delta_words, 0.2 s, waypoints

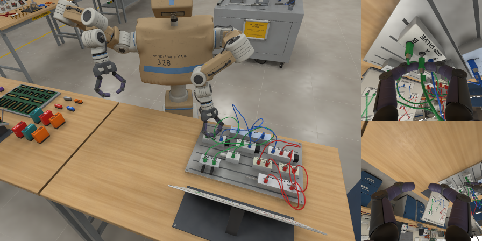R -309 558 774, 15 95 -26, 88 -1 48, 26, tips 0 -21 130, 0 21 130. L 134 802 749, 23 89 -40, 85 2 52, 7, tips 0 12 130, 0 -12 130. Base. Camera 871, -3 68 73, 100 4 0

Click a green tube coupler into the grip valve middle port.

R right 0 open 1t500500500i500500500 L right 1 down 5 near 2 tipaway 0 close 7t500484489i500524483 B500500500
